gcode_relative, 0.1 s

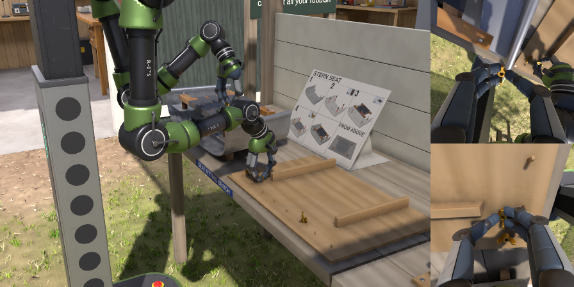R 440 -151 786, -4 -1 -100, -100 -5 4, 4, tips 0 -13 145, 12 9 146, -12 8 146. L 422 30 992, -1 0 -100, 36 -93 0, 4, tips 0 12 145, 12 -9 146, -12 -9 146. Base. Camera -248 -1276 1401, 40 85 -36, 90 -43 -2

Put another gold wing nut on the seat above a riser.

T1 G91 G1 X1.4 Y1.8 Z2.5 A0.0 B0.0 C0.0 S0.0
T2 G91 G1 X2.5 Y5.3 Z0.2 A0.0 B0.0 C0.8 S0.0
